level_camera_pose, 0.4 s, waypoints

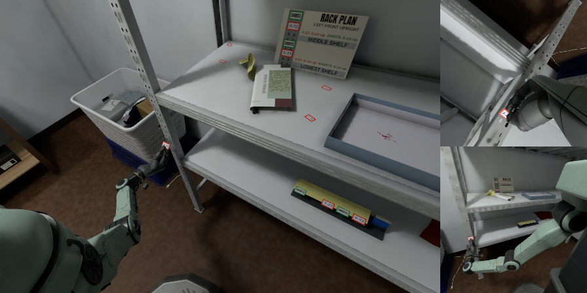R -378 826 755, 47 -59 66, 34 81 48, 0, tips 20 47 148, 31 63 150, 8 62 150, -13 52 67. Camera 962, -8 74 67, 99 11 0
R405706439547441566534581548000t500500500i500500500m500500500r500500500

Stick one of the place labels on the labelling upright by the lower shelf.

R405721439t501505498i500498499m500496498
